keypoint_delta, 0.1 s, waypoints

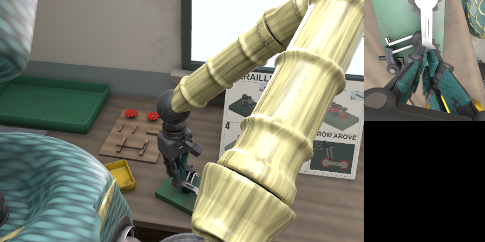R -23 799 774, 0 100 0, -80 0 -59, 6. Camera 897, -1 62 78, 100 1 0

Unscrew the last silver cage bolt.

R499502496491500499509500499
